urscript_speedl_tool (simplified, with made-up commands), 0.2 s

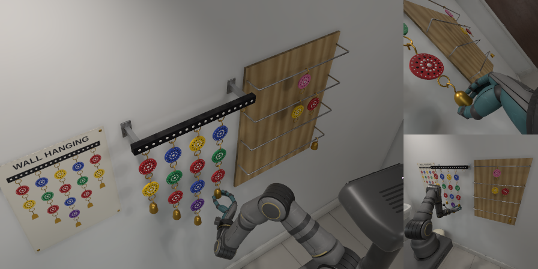R 74 1217 942, -54 0 84, 84 -1 54, 28, tips 13 17 105, 18 57 106, 3 58 105. Base. Camera 2167, 0 69 72, 100 -1 0

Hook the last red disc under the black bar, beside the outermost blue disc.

speedl(in_tool([0.040, 0.082, -0.080, 0.00, 0.00, 0.00]), a=5)
rq_move(127)
set_thumb([0.000, -0.032, 0.000])
set_index([0.000, 0.042, 0.000])
set_middle([0.000, 0.035, 0.000])
set_base([0.000, 0.000, 0.00])
